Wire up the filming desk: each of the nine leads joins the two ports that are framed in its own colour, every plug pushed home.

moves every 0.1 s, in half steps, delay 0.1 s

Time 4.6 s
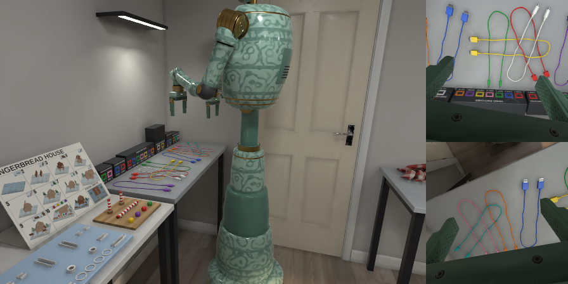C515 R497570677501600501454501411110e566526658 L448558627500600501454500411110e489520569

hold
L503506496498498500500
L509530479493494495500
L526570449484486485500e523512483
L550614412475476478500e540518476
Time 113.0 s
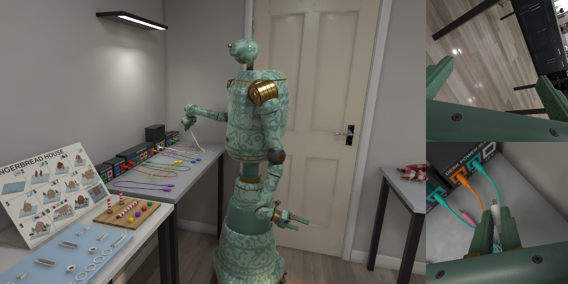C515 R445610758473582550572482567011e530578721 L611685539594532486515428432110e575597554

R503542602523448495500e538452540
R489560583527448498500e514468526
R473576561524452500500e488486512
R460570538520464501500e465494505
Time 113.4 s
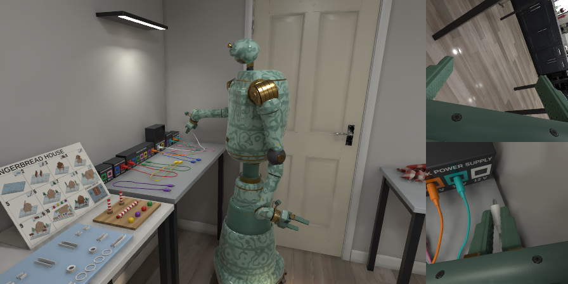C515 R443621778457575550541467585011e536568731 L611685539594532486515428432110e575597554

R454552523514476502500e450488507
R461530514508488501500e452482509
R470512512504494501500e460482508
R485504506e477488505
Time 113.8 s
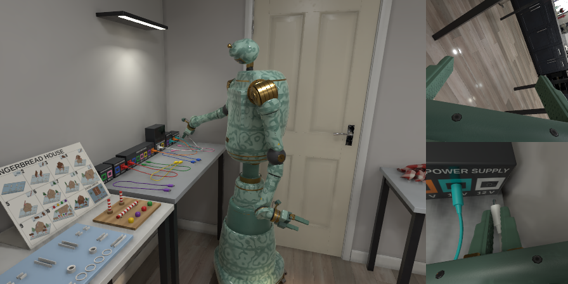C515 R433630783448570549527460587011e526566732 L611685539594532486515428432110e575597554

R496502501e494496501
hold
hold
R494496497
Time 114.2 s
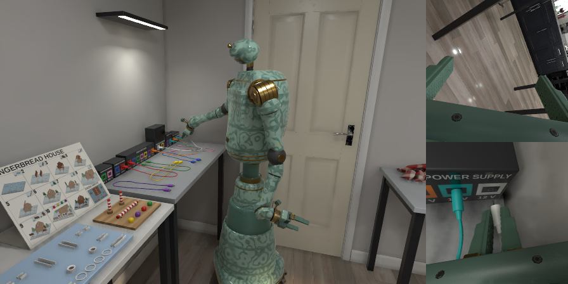C515 R432631784448570549527459587011e523564733 L611685539594532486515428432110e575597554

R488496496500500502500
R488496498
R490498500e488492502
R491500503e485488504
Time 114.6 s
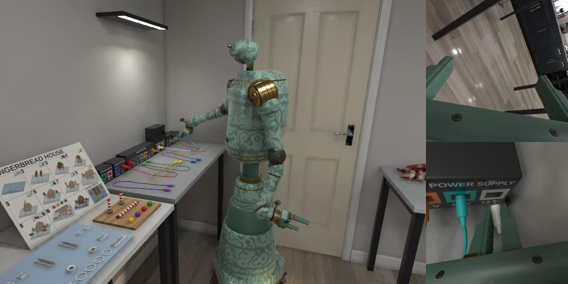C515 R430630783447570549527460587011e522564732 L611685539594532486515428432110e575597554

R490500502e485490504
R490500502
R489498504
R491498503
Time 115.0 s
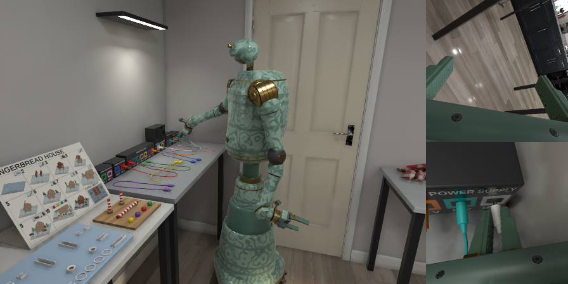C515 R428630784448570549527460587011e518563733 L611685539594532486515428432110e575597554

hold
hold
R487498504
R479498505
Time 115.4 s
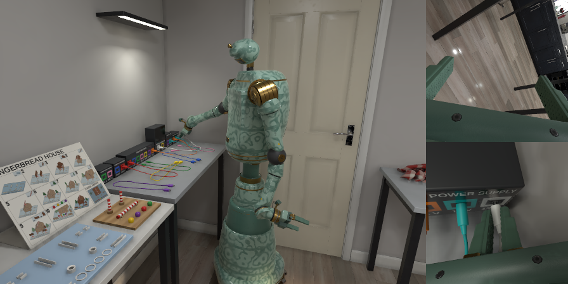C515 R428630784448570549527460587011e518562733 L611685539594532486515428432110e575597554

R477498505
R479498505502498502500
hold
R485498506
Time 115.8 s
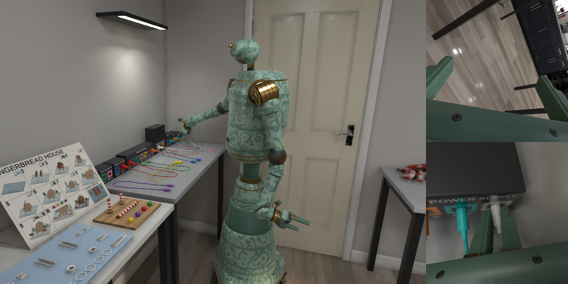C515 R427630785449571549527459587011e515563732 L611685538593533486515428432110e575597554

R493498503e501490506
R502498498e508484511
R504498499
R503498496
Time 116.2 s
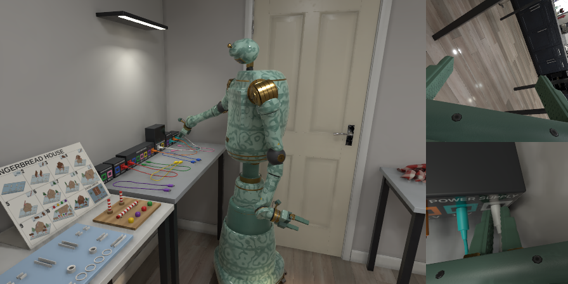C515 R427630785448570549527459587011e516561733 L611685539594532486515428432110e575597554

hold
R501498496
R500498500500500500500
hold
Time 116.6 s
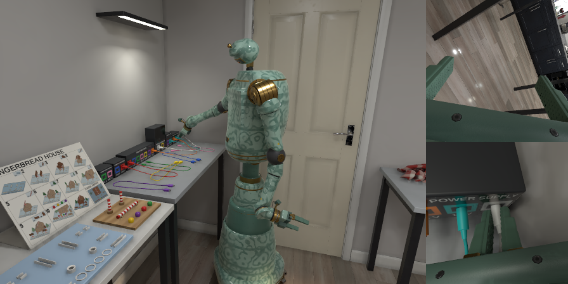C515 R427630785447570549527459587011e517561733 L611685539594532486515428432110e575597554

hold
hold
R502498500500500500521
hold
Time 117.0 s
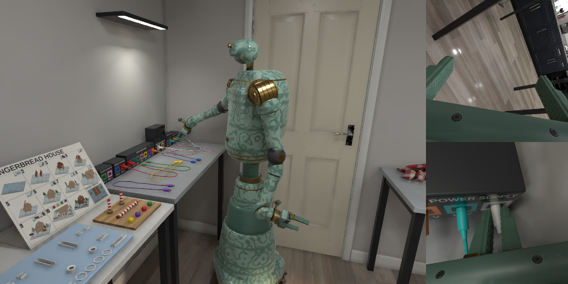C515 R427630785447570549527459587012e516561733 L611685539594532486515428432110e575597554

hold
hold
hold
R500500498
hold
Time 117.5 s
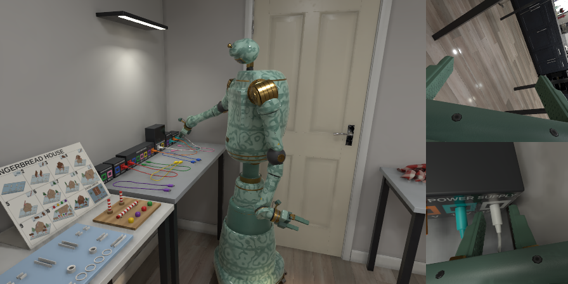C515 R427630785447570549527459587032e517560734 L611685539594532486515428432110e575597554

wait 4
R498498498
hold
hold
hold
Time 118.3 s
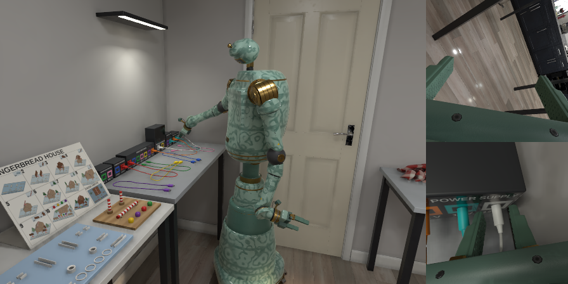C515 R427630784447570549527459587032e516561733 L611685539594532486515428432110e575597554

R514478488497508495500
R526456476494520489500
R520452477489532482500
R504462484483544477500
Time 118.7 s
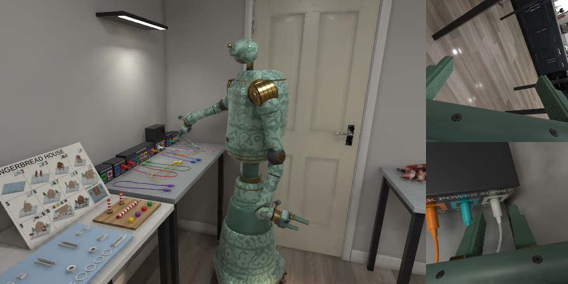C515 R430624781456574551534461586032e519557736 L611685539594532486515428432110e575597554

R495472491480548475500
R495478491477548476500
R502480484477550480500
R514484476478554487500
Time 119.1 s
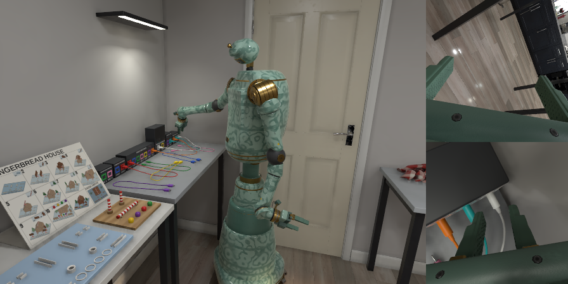C515 R430619779488587548556466575032e507558732 L611685539594532486515428432110e575597554

R523488471481556493500
R531492468484556496500
R540494464486558500500
R545496458488558502500
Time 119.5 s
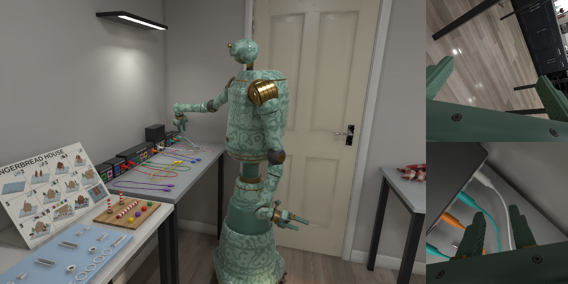C515 R436616773510593535582472550032e497559726 L611685539594532486515428432110e575597554

R550498453491558505500e532526501
R554500452495558507500
R556500450497560508500
R554500448499560506500
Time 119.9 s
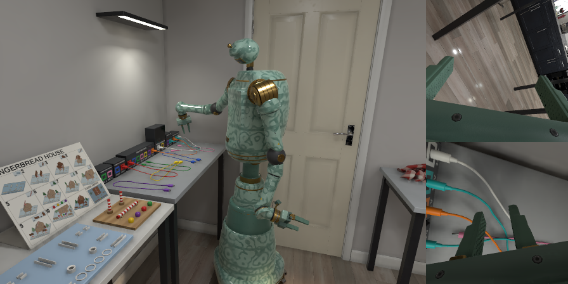C515 R446616762518596523597479512032e504563727 L611685539594532486515428432110e575597554

R554500448501558506500
R552500447503558505500
R551500445506558503500
R549502445510560501500e545482523
